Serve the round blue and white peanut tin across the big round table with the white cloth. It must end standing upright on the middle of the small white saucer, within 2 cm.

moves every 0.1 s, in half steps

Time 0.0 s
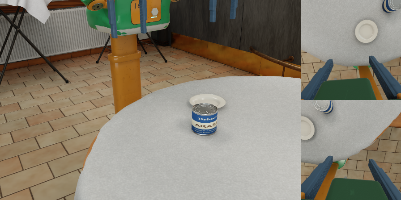C525 R481542456499600500415499448080e439493484 L556541501500600500415500447080e559490552

R500500503 L500500503
R507506502499500498500
R518516501495498497500
R533530499489496493500
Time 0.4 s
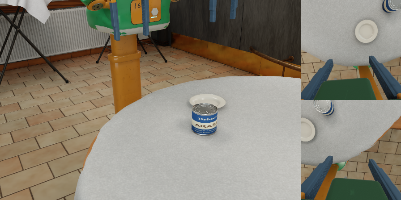C525 R483544455501600498415499447080e440493484 L556541501500600500415500447080e559490552

R547540498487496490500
R559550494482494487500
R569560491475490481500
R573562488473490478500
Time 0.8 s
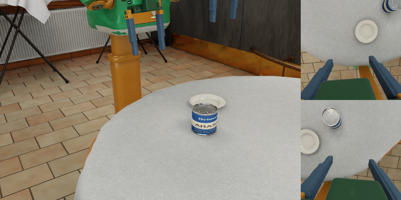C525 R496556454511598484418500442080e441497482 L556541501500600500415500447080e559490552

R573560488471490477500
R571560487471490477500
R571560487471488477500
R572560484470488475500
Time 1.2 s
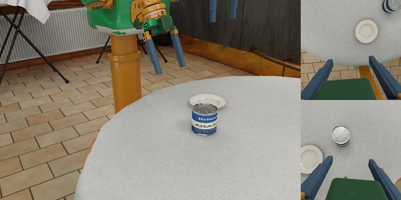C525 R511569451528590467423500436080e445501479 L556541502500600500415500447080e559490552

R569560484471488477500
R564558485475490479500
R554552485481492482500
R539542485484494487500
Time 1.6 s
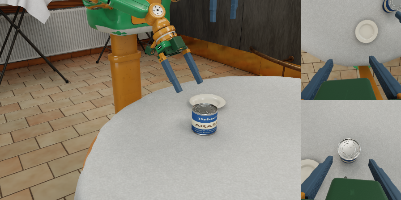C525 R524581448542580456427500431080e452510477 L557541501500600500415500447080e559490552

R527530486488496492500
R514518492493496495500
R505508496498498497500
hold
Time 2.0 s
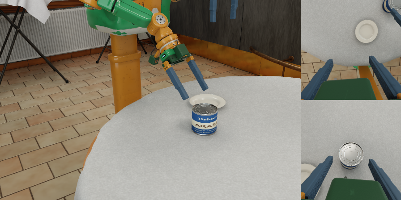C525 R527584447545577454429500430080e455514477 L557541502500600500415500447080e559490552

hold
hold
hold
hold
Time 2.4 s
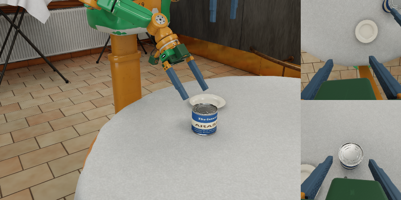C525 R527584447545577454429500430080e454514477 L557541502500600500415500447080e559490552

R497498502
hold
hold
R498502501
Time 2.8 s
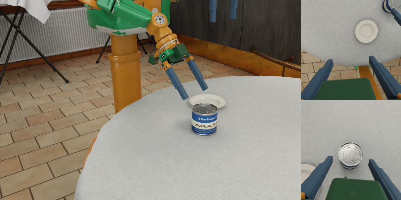C525 R527584447545577454429500430080e454514477 L556541502500600500415500447080e559490552

R502512499
R505526496
R510538490
R516544485
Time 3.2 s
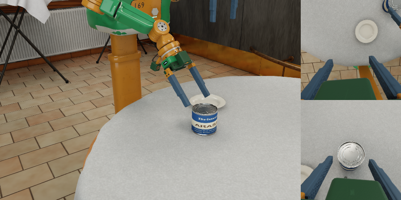C525 R529590445545577454429500430080e457518477 L556541502500600500415500447080e559490552

R518542481
R519536479
R518530484
R514524486
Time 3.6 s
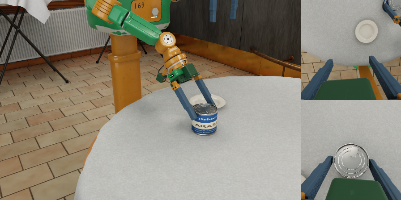C525 R533598441545577454429500430080e463524479 L557541501500600500415500447080e559490552

R508516491499500498500
R506510495
R502504499
hold
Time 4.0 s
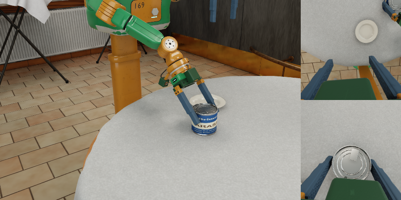C525 R534600439545577454429500430080e465527480 L557541502500600500415500447080e559490552

hold
hold
R500500503500500500460
R500500503500500500460
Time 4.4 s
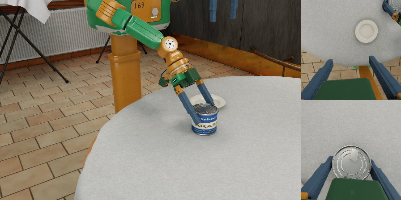C525 R534600439545577454429500430071e465527480 L557541502500600500415500447080e559490552

R497500502500500500460
R497500502500500500490
R497500502500500500490
R497498502500500500490
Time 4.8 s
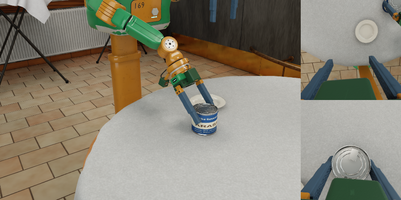C525 R534600439545577454429500430071e465527480 L557541502500600500415500447080e559490552

hold
hold
hold
hold
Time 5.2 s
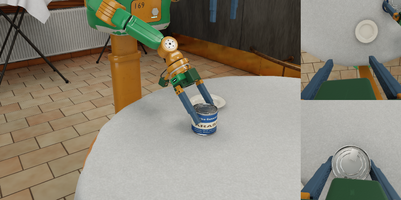C525 R534600439545577454429500430071e465527480 L557541501500600500415500447080e559490552

hold
hold
R497498505
hold
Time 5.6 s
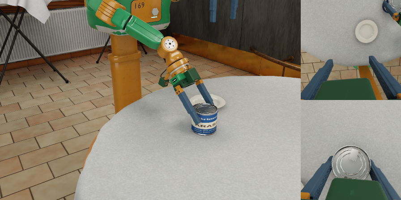C525 R534600439545577454429500430071e465527480 L557541501500600500415500447080e559490552

hold
hold
R498486504
R498470507500498500500
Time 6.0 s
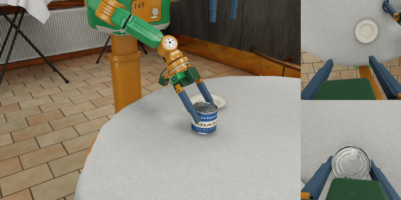C525 R534599439545577454429500430071e465526480 L557541501500600500415500447080e559490552

R501456514500494500500
R504448528500490500500
R513452551498486501500
R518462575500482500500
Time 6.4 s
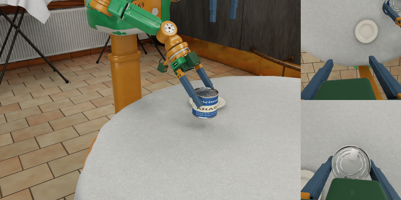C525 R536589447548576457435499424071e462519479 L556541501500600500415500447080e559490552

R524478591500478500500
R527490598500476500500
R527500598500478500500
R525504595500480500500
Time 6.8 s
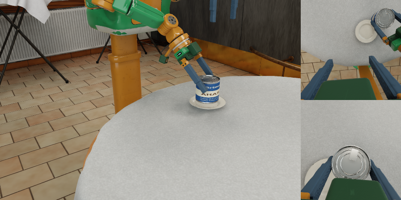C525 R541587466554576465447499415071e463517479 L557541502500600500415500447080e559490552

R519504582500482500500
R515506567503486500500
R511510550503492500500
R506510533500494500500
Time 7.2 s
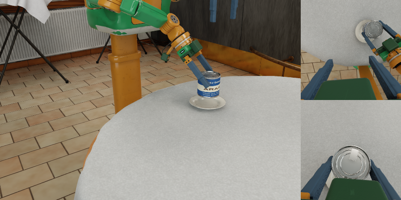C525 R544588479557577470454500411071e467518481 L557541502500600500415500447080e559490552

R502506519
hold
hold
hold
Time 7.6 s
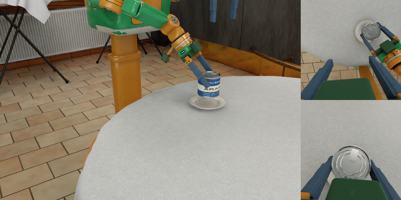C525 R545589480557577471455499411071e468519481 L557541502500600500415500447080e559490552

hold
hold
R497500500
hold
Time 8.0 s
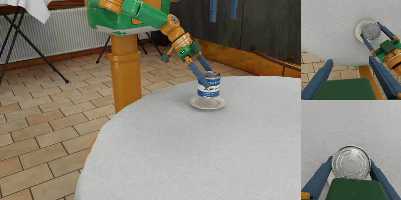C525 R545589480557577471455499411071e468519481 L557541502500600500415500447080e559490552

hold
hold
R498508507
R499520511
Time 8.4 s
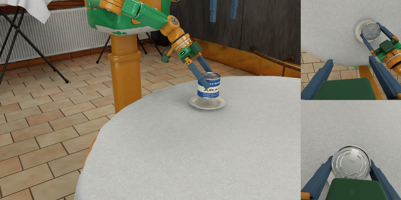C525 R545590480557577470455499411071e468519481 L557541502500600500415500447080e559490552

R499528511
R497532510
R497528505
R496522501
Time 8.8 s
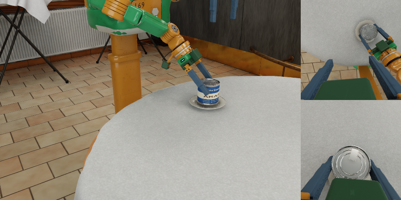C525 R545597482557577471455499411071e470524482 L557541502500600500415500447080e559490552

R496516501
R497512502
R498506501
hold
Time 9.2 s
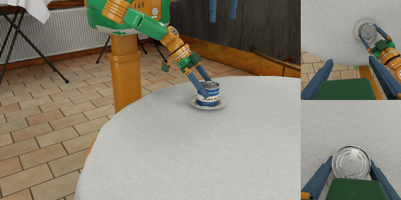C525 R545599482558576471455500411071e470526482 L556540502500600500415500447080e559490552

hold
R498502501
R498502501500500500510
hold
